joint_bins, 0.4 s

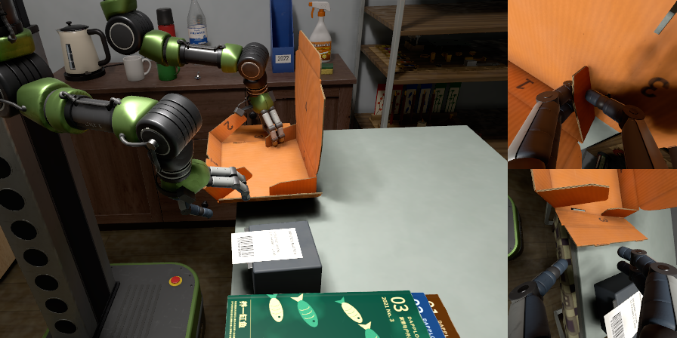R joints 27 -12 104 14 -108 -39, 407 -263 84, 52 42 -74, 82 -1 57, 72, tips 0 -45 146, 12 44 147, -12 44 147. L joints -11 3 81 -21 -84 -51, 522 140 18, 34 -29 -90, -29 87 -39, 0, tips 0 -2 139, 12 -14 149, -12 -12 148. Torso joints 748. Base. Camera 488 -889 526, -3 86 -51, 100 1 -4

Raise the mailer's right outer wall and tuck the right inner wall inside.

130 123 112 147 137 167 171 128 126 128 128 130 128 128 130 128 128 128 128 128 128 128 0 128 128 128 128 128 128 128 128 128 128 128 128 128
